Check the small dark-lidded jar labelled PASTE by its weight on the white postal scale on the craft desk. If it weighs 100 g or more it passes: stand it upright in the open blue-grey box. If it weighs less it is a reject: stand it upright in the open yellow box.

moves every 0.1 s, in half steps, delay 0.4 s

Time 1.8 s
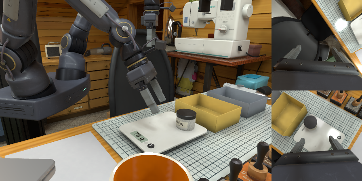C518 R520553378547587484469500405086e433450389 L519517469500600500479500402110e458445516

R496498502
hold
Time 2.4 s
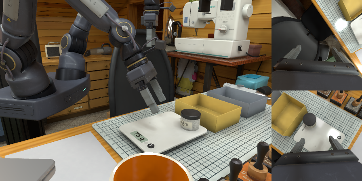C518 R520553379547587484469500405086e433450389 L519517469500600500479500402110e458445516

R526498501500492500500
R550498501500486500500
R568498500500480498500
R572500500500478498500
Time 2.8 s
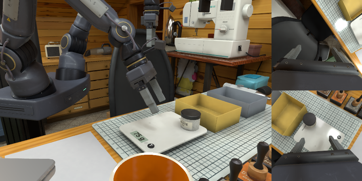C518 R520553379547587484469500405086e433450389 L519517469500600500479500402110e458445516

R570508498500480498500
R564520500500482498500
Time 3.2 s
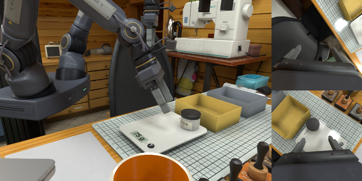C518 R530553378549587489479500402080e439457384 L519517469500600500479500402110e458445516

R528544499500500500500
R520534499500500500460
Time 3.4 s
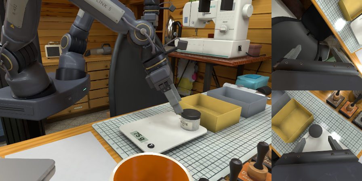C518 R538554378549587493486500401080e444462381 L519517469500600500479500402110e457445516

R510518500500500500460
R504510500500500498460
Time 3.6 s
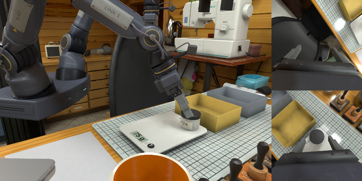C518 R542557378550587494489500401080e446464380 L519517468500600500479500402110e457445516

hold
R498500502500500500460
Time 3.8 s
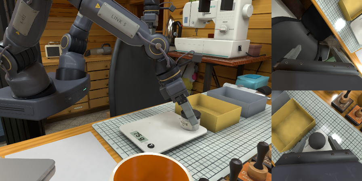C518 R546563378550587494489500401080e451470380 L519517469500600500479500402110e457445516

R498498502500500500490
R498498502500500500490
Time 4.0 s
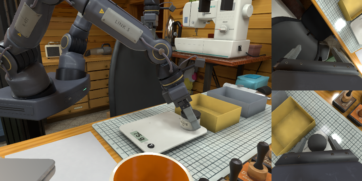C518 R547565378550587495489500401072e452470380 L519517469500600500479500402110e457445516

R498498500500500500490
hold
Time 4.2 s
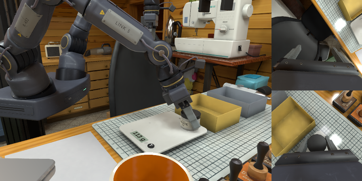C518 R547565378550586495489500401057e452471380 L519517469500600500479500402110e457445516

hold
R498498502
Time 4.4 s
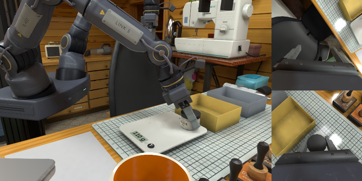C518 R547565378550586495489500401056e452471380 L519517469500600500479500402110e457445516

hold
hold
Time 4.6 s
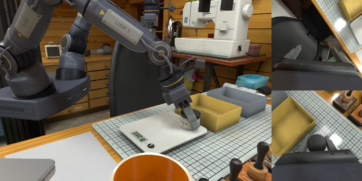C518 R547565378550586495489500401056e452471380 L519517469500600500479500402110e457445516

R498494502
R498470502
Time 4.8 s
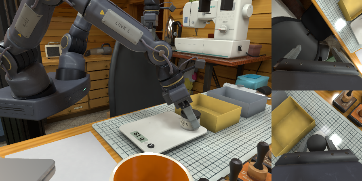C518 R547565377550586495489500401056e452471380 L519517469500600500479500402110e457445516

R502442504
R514420518
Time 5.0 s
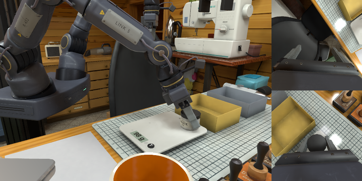C518 R547565378550586495489500401056e452471380 L519517469500600500479500402110e457445516

R529422537
R550446563
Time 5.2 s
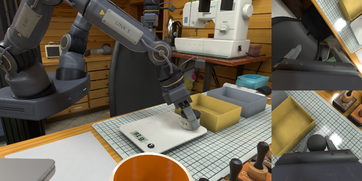C518 R547565378550587495489500401056e451470380 L519517469500600500479500402110e457445516

R564478580
R568498588e561538552
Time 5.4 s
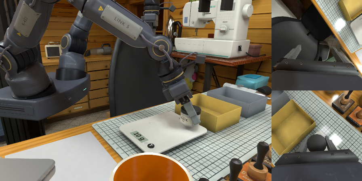C518 R547558378550586495489500401056e449467381 L519517469500600500479500402110e457445516

R562502580498500500500
R548514563
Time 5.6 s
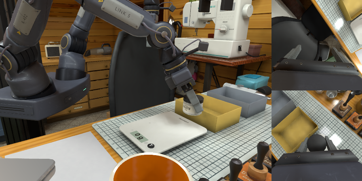C518 R551550382550586495489500401056e451467385 L519517469500600500479500402110e457445516

R533524543
R515520520
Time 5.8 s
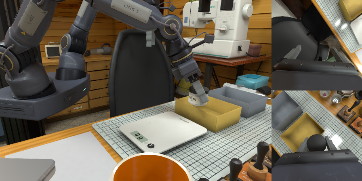C518 R558549391550587495489500401056e457470390 L519517469500600500479500402110e458445516

hold
hold
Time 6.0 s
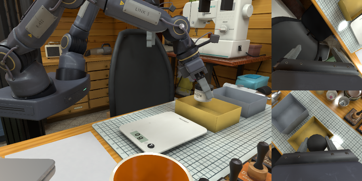C518 R564550399549587494489500401056e462474395 L519517469500600500479500402110e457445516

L498500500
R498504500
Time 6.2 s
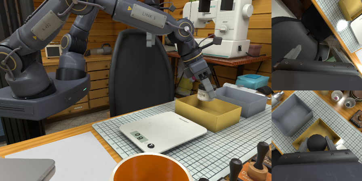C518 R567552402549587494489500401056e464476396 L519517469500600500479500402110e457445516

R498526500
R498552500
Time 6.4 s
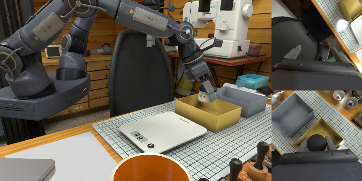C518 R567553403550587494489500401056e464476397 L519517469500600500479500402110e457445516

R496562500
R496556500502498500500
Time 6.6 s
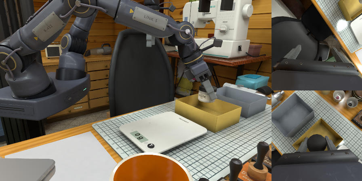C518 R567553403550587494489500401056e464476397 L519517469500600500479500402110e457445516

R498542500
R498528500
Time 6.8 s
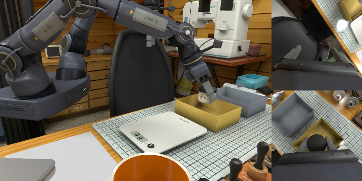C518 R567557403550587494489500401056e466478397 L519517469500600500479500402110e458445516

R498512500
hold
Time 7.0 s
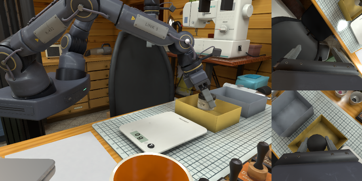C518 R567563403550587494489500401056e467481397 L519517469500600500479500402110e458445516

hold
R498500500500502500514
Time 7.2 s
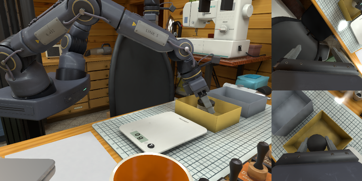C518 R567568403550587495490501401056e468483396 L519517468500600500479500402110e457445516

hold
hold
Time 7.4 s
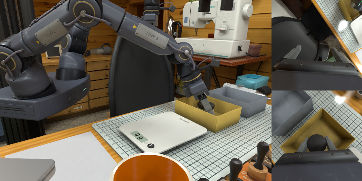C518 R567569403550587495490501401056e468483396 L519517469500600500479500402110e457445516

hold
hold
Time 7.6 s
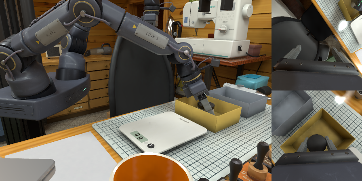C518 R567569403550587495489501401056e468483397 L519517469500600500479500402110e458445516

hold
R498492500
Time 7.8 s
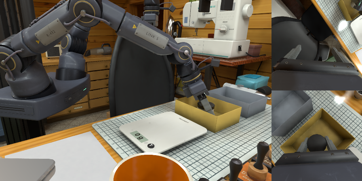C518 R567569403550587495489500401066e468483397 L519517469500600500479500402110e458445516

R492470502
R482444504
